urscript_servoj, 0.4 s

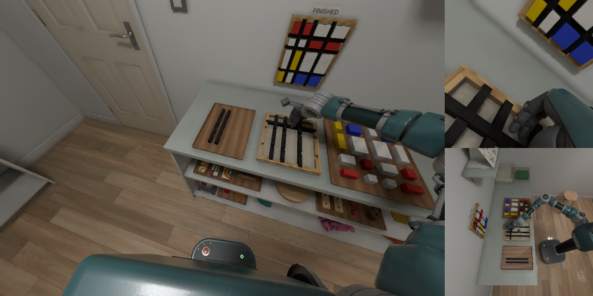R joints 94 49 -115 84 59 -45 64, 671 -264 47, 2 0 -100, 99 -16 2, 16, tips 14 32 124, 23 63 125, 6 63 125, -10 42 56, -22 42 51. Torso joints 645. Base. Camera 126 5 556, 58 7 -81, 12 -99 0
servoj([1.6492, 0.8468, -2.0046, 1.4626, 1.0329, -0.7890, 1.1107])
rq_move(212)
set_thumb([0.014, 0.032, 0.124])
set_index([0.023, 0.063, 0.125])
set_middle([0.006, 0.063, 0.125])
set_ring([-0.010, 0.042, 0.056])
set_little([-0.022, 0.042, 0.051])
set_torso([0.645])
set_base([0.000, 0.000, 0.0000])

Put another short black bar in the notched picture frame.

servoj([1.7033, 0.7991, -2.0103, 1.5015, 1.1560, -0.7287, 0.8861])
rq_move(205)
set_thumb([0.015, 0.030, 0.124])
set_index([0.023, 0.064, 0.125])
set_ring([-0.010, 0.040, 0.065])
set_little([-0.021, 0.039, 0.058])
set_torso([0.643])
